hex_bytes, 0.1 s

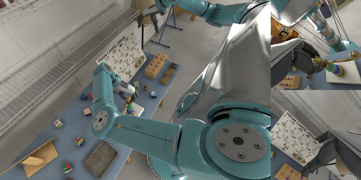R 61 459 741, 0 100 0, -85 0 52, 96, tips 15 -12 123, 21 106 124, 4 106 125. L -55 647 379, 0 100 1, -100 0 10, 21, tips 15 -28 124, 23 -65 125, 6 -63 125. Base. Camera 875, -2 83 56, 100 3 0

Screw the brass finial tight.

800800800800800800000800800800800800800800800800805804800803804A94EE7800800800800800800800800800800800800
